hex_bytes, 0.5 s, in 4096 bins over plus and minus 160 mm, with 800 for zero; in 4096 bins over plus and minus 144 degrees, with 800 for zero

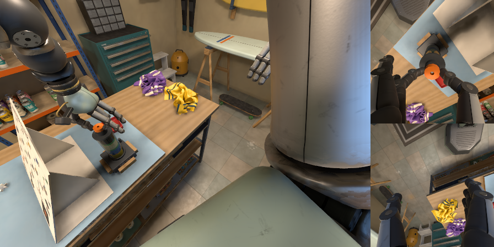R 288 216 425, 0 100 0, -87 0 -50, 126, tips 0 -75 145, 23 74 147, 0 74 147, -23 74 147. L -295 343 291, 0 100 0, -100 0 -8, 26, tips 0 23 144, 23 -83 143, 0 -21 146, -23 -77 145. Base. Camera 578, 0 75 66, 100 0 0

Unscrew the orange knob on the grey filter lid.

8008008008008008000008008008008008008008008008008008008007FB8047FD7FB7FC479E988008008008007EA7EE800800800800800800800800800
